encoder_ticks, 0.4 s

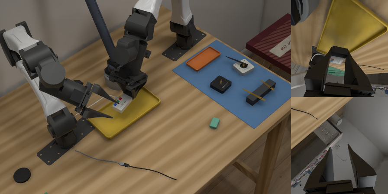R joints -13 -60 134 50 53 19, 237 -225 219, 79 43 -44, -12 80 58, 40. L joints 77 7 112 35 83 0, 123 -58 67, -2 -46 -89, 98 17 -11, 35. Camera 854 -662 1071, -50 46 -74, 73 68 -7
1895,1365,3568,2614,2647,2262,40,2921,2122,3318,2452,2991,2045,35

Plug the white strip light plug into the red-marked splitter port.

1895,1365,3566,2614,2647,2262,39,2937,2122,3371,2386,3017,2001,31
